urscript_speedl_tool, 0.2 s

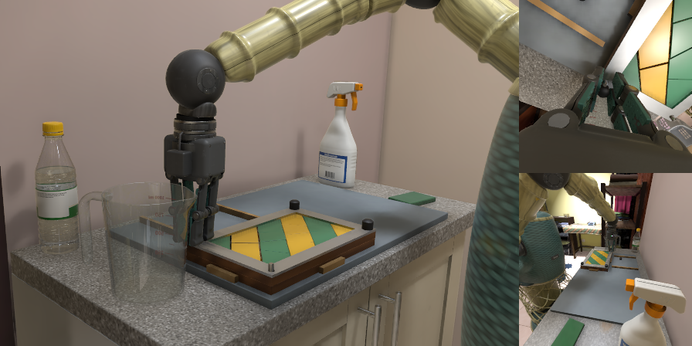R -95 275 783, -1 100 -1, 87 0 -49, 18. Camera 339, 1 23 97, 100 -3 0

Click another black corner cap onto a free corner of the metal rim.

speedl(in_tool([-0.001, -0.002, -0.073, 0.00, 0.00, 0.00]), a=5)
rq_move(255)
